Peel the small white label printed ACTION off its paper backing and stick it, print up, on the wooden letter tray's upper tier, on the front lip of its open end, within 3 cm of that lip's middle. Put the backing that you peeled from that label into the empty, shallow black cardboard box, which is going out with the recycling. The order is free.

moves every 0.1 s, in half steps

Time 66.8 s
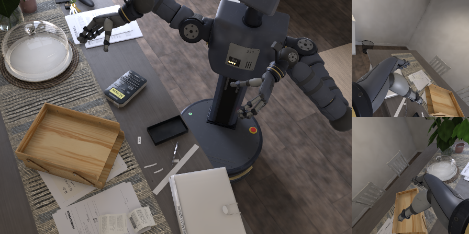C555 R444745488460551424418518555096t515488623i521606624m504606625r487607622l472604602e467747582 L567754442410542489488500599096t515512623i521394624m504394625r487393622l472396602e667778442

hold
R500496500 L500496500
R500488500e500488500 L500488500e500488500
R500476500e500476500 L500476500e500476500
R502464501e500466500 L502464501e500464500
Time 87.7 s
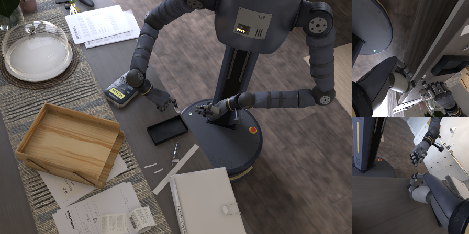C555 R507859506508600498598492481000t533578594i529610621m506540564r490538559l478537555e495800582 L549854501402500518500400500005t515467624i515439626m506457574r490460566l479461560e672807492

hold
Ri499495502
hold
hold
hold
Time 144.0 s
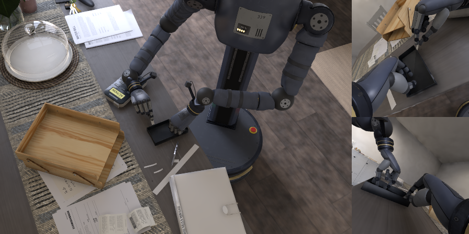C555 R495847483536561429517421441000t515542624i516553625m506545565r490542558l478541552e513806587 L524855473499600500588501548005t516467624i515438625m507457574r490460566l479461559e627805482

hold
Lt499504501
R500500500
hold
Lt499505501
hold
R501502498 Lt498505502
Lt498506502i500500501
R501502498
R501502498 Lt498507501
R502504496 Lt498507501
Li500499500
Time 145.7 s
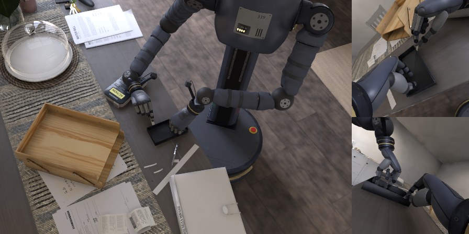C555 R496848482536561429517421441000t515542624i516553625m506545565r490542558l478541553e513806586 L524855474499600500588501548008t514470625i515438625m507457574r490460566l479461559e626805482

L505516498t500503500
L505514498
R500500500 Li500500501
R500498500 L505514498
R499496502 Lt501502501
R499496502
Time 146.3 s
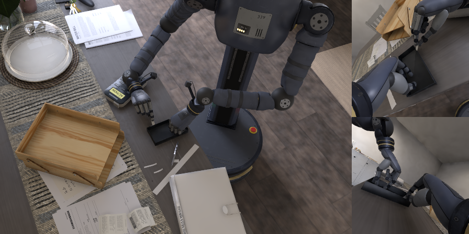C555 R496848483536561429517421441000t515542624i516553625m506545565r490542558l478541553e513806587 L524855474499600500588501548008t514471624i516438625m507457574r490460566l479461559e626805482

R497498501 Lt501501501
Li499499500
Lt501501501
Li499499500
hold
Lt501501500
R501500498
hold
R501502498
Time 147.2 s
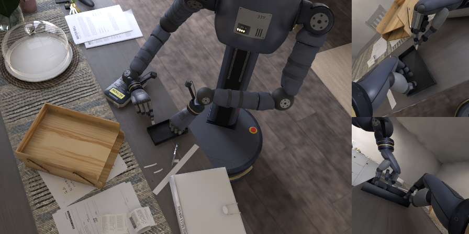C555 R496847483536561429518421441000t515542624i516553625m506545565r490542558l478541552e513806587 L524855474500600500588500548008t515470625i515438625m507457574r490460566l479461559e626805482

R499504497 L504516500i499498500
R500504496 Lt501500500
hold
R501502498
Lt502500501
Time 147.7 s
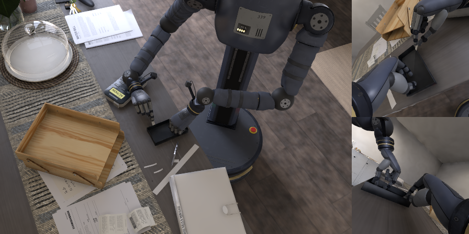C555 R496848482536561429518421441000t515542624i516553625m506545565r490542558l478541553e513806587 L524855474499600500588500548008t515470624i515437625m507457574r490460566l479461559e626805482

R501504498
Rt500505499 Li500499501
R499502497 Lt502500500
hold
L503514499
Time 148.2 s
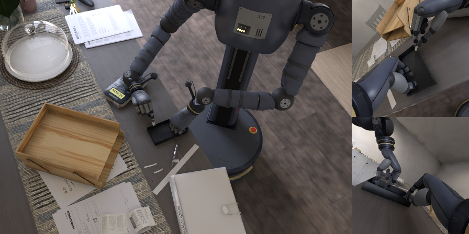C555 R496848482536561429517421441000t515542624i516553625m506545565r490542558l478541553e513806586 L524855474500600500588500548007t515470625i515437626m507457574r490460566l479461559e626805482

hold
hold
R497496503 Li499499500
R494492504e503500503 Lt502499500
R485492500503500499500
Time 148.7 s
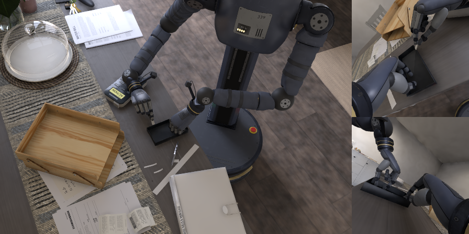C555 R496847483536561429517421441000t515542624i516553625m506545565r490542558l478541553e513806587 L524855474499600500588501548008t515470625i515438625m507457574r490460566l479461559e626805482

R479496493504500500500
R471498487505500502500 Lt502499500
R470500485505500502500
R476502485504500502500
R483502488
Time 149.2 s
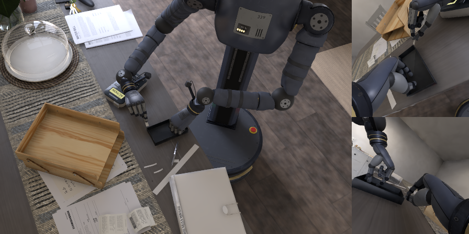C555 R489847480535565432519424437000t515542624i516553625m506545565r490542558l478541553e508805584 L524855474499600500588500548008t515470625i515437625m507457574r490460566l479461559e626805482

R492502494502500501500 Lt502498500
hold
hold
R500502500 Li499499500
R501504498
R501506498
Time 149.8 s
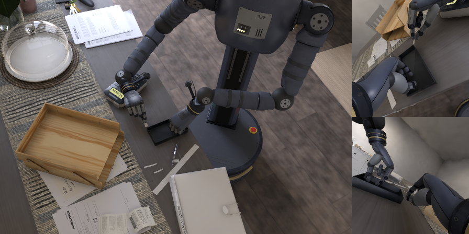C555 R488847479535565432519425437000t515542624i516553625m506545565r490542558l478541552e507805584 L524855474499600500588500548007t515469625i515437625m507457574r490460566l479461559e626805482

R500504496 Lt502498499
Lt503498499
hold
R500502500 L504514500t501499500
Li499498501
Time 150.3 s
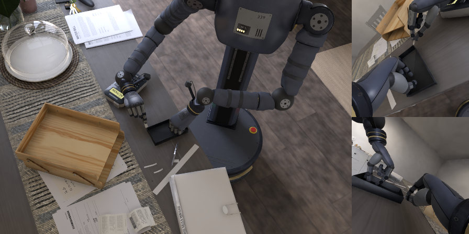C555 R488847479535565432519425437000t515542624i516553625m506545565r490542558l478541553e507805583 L524855474499600500588501548005t517467624i515438625m507457574r490460566l479461559e627806482

L504516500t499501500
hold
R497502501 L504514500
Lt498501501i499497501
L504516500
Li499496501
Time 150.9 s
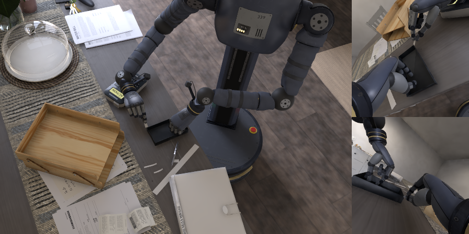C555 R488848479535565432519425437000t515542624i516553625m506545565r490542558l478541553e507805583 L524855474499600500588501548005t516468624i515438625m507457574r490460566l479461559e627806482

Rt502506498 Lt498502500
hold
L504514500
Li499496501
R499500497 Lt498502501
L504516500i499496501
hold
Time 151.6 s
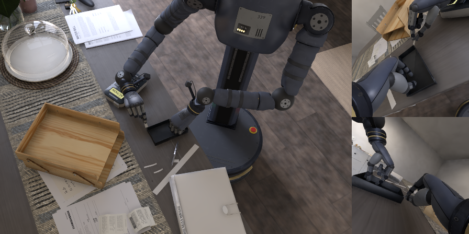C555 R488847479535565432519425437000t515542624i516553625m506545565r490542558l478541552e507805583 L524855474499600500588501548006t515468624i515438626m507457574r490460566l479461559e627806482

R498502499 Lt499503500
Li499496500
hold
R499502497
Lt499503501
R501504498 Li499496501
R501504498
hold
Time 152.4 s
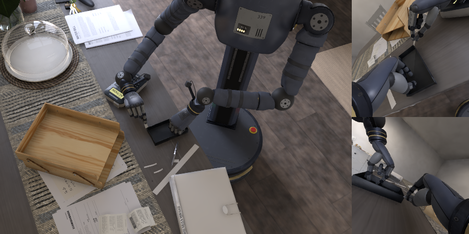C555 R488848479535565432519425437000t515542624i516553625m506545565r490542558l478541553e507806583 L524855474499600500588501548006t515468624i515437625m507457574r490460566l479461559e627806482

R499502497
Lt499504501
R501502498
R501502498 Li499496502
hold
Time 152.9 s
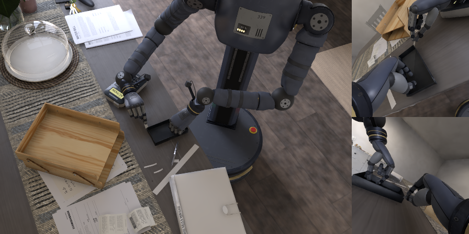C555 R489848479535565432519425437000t515542624i516553625m506545565r490542558l478541553e507806582 L524855474499600500588501548006t515468624i515438625m507457574r490460566l479461559e627806482

Lt499504501
Li499495501
Lt500503501
R497498501
R497494503 Li499494501
hold
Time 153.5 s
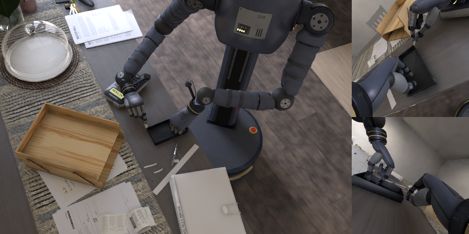C555 R488848479535565432519425437000t515542624i516553625m506545565r490542558l478541553e507805583 L524855474499600500588501548007t515469625i515438626m507457574r490460566l479461559e627806482

hold
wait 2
R499500497
R499502497t500505499
Li499494500
R499504497 Lt501504501
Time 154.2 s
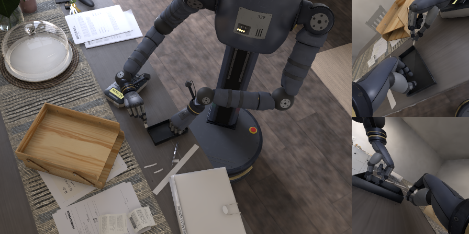C555 R488848479535565432519425437000t515542625i516553625m506545565r490542558l478541553e507805583 L524855474499600500588501548007t515469625i515437626m507457574r490460566l479461559e627806482

R500502496
R502502496
R502504496 Li499498501
Li499499501
hold
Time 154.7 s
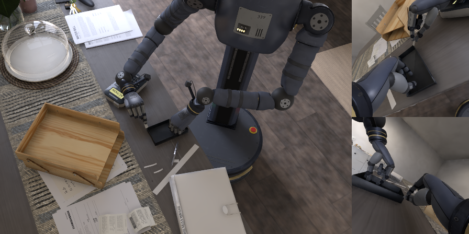C555 R489848479535565432519425437000t515542625i516553625m506545565r490542558l478541553e507806582 L524855474499600500588501548008t514469625i515435626m507457574r490460566l479461559e626806482

Li500499500
Rt502506498 Lt502503500i500499500
Li499500500
Li500501500
hold
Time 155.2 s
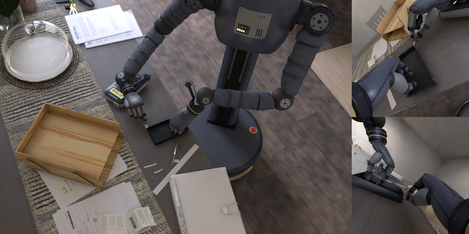C555 R489848478535565432519425437000t515542625i516553625m506545565r490542558l478541552e507806582 L524855474499600500588501548009t515470624i515436626m507457574r490460566l479461559e626806482

hold
Lt502501500i500501500
Lt502501501
R501502498
Lt502500501
Li500502500
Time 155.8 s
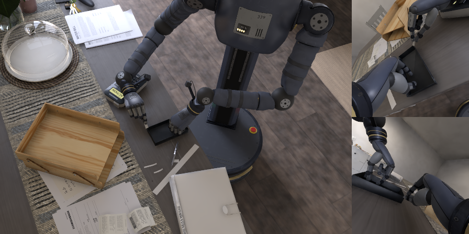C555 R489848478535565432519425437000t515542625i516553625m506545565r490542558l478541553e507806582 L524855474499600500588501548009t515470625i515436626m507457574r490460566l479461559e627806482

R499502497
Li500503500
hold
Li500503499
R502502496 Lt502500500i500503499
R502504496
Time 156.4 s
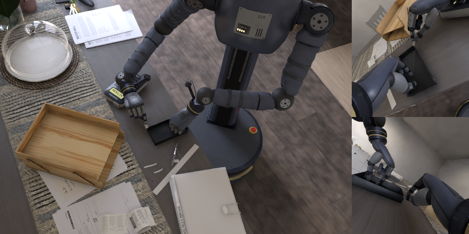C555 R489848478535565432519425437000t515542625i516553625m506545565r490542558l478541553e507806582 L524855474499600500588501548007t515469625i515438625m507457574r490460566l479461559e626806482

hold
R500504496
hold
Lt503500500
hold
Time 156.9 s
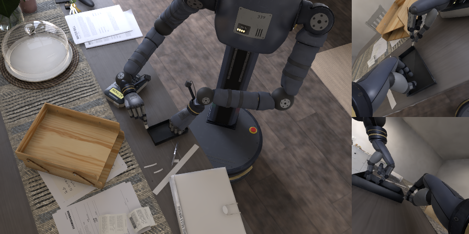C555 R489849478535565432519425437000t515542625i516553625m506545565r490542558l478541553e507806582 L524855474499600500588501548007t515469624i515438625m507457574r490460566l479461559e626806482

hold
hold
hold
hold
hold
Li500500499
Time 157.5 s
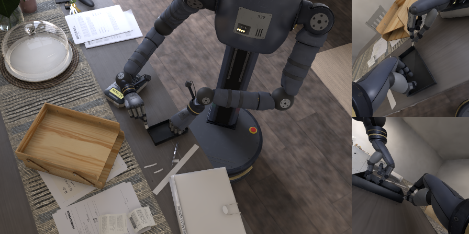C555 R489848478535565432519425437000t515541625i516554625m506545565r490542558l478541553e507806582 L524855474499600500588501548007t515469624i515438625m507457574r490460566l479461559e626806482

hold
hold
Li500499501
L503514499
hold
hold
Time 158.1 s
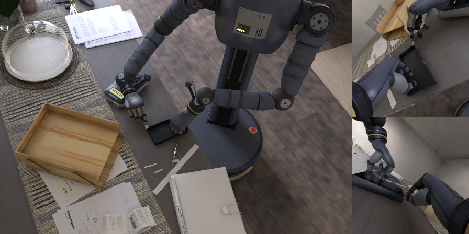C555 R489848478535565432519425437000t515541625i516554625m506545565r490542558l478541552e507806582 L524855474500600500588500548006t515469624i516439625m507457574r490460566l479461559e627806482

L503516499i499498501
Rt501507497 Li499497501
Lt502501501
Ri501494498 Li499496501
Rt501508498
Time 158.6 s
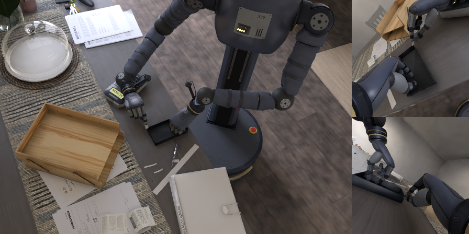C555 R489848478535565432519425437000t515541624i516554625m506545565r490542558l478541553e507806582 L524855474499600500588501548006t515469624i515439625m507457574r490460566l479461559e626806482

Li499496501
Li499495501
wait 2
Li499494501
hold
Lt501502500i499494501
Rt502508498
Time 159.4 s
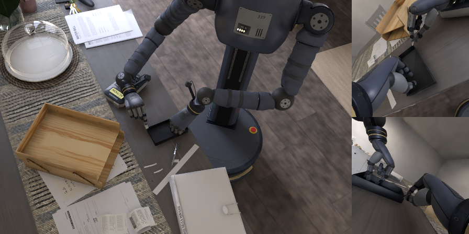C555 R489848478535565432519425437000t514541625i516554625m506545565r490542558l478541553e507806582 L524855474500600500588500547006t515468624i515438625m507457574r490460566l479461559e626805482

Li499494501
Lt501502501
hold
Li499493501
hold
Li499494501
Lt501503500
Li499496501
Lt501503501
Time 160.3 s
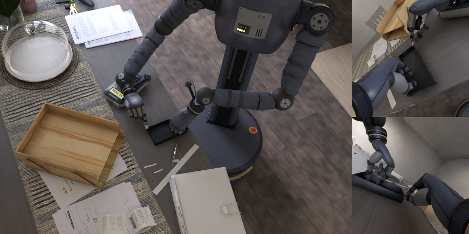C555 R489848478535565432519425437000t515541625i516554625m506545565r490542558l478541553e507806582 L524855474499600500588501548008t515469624i515437625m507457574r490460566l479461559e626806482

hold
hold
hold
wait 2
Li499497502
hold
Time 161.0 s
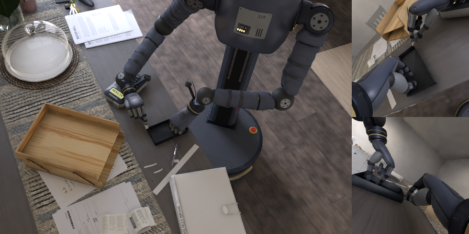C555 R489848478535565432519425437000t515541625i516554625m506545565r490542558l478541553e507806582 L524855474499600500588501548007t515469625i515438626m507457574r490460566l479461559e626806482

hold
hold
Li499495500
hold
Li499495500
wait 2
Ri501494498
L504516500t500502500
hold
